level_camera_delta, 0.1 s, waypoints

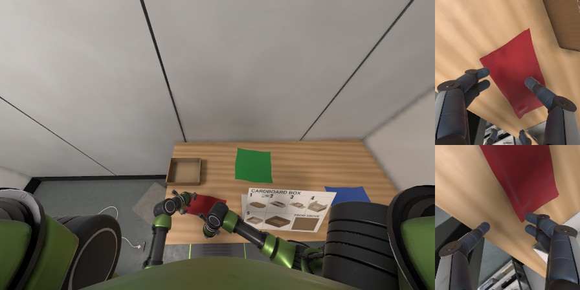R -16 896 86, 9 98 18, 58 -20 79, 60, tips 0 -39 146, 12 38 147, -12 38 147. L -162 895 192, 9 99 6, 66 -10 74, 59, tips 0 39 145, 12 -38 147, -12 -37 146. Base. Camera 971, 0 83 56, 100 0 0

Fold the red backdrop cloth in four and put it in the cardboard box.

R491499501499514503501t500500500i500501500m500501500 L512499513497513501501t500500500i500499500m500500500 B500500501
